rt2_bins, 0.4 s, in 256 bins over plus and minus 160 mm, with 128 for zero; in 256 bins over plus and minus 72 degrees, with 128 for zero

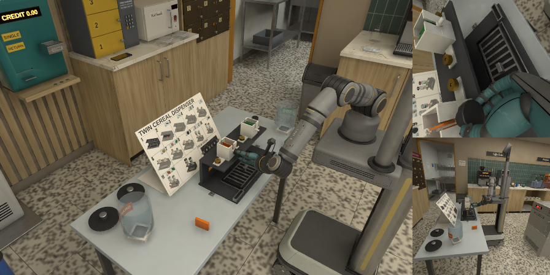R 401 377 172, 100 3 -2, 0 -61 -79, 28, tips 15 19 104, 17 61 105, 2 57 105. Base. Camera -25 1184 887, 48 -66 -57, -81 -59 -1

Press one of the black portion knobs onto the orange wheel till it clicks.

0 130 128 127 128 128 128 163 125 99 140 130 150 136 127 135 130 128 128 128
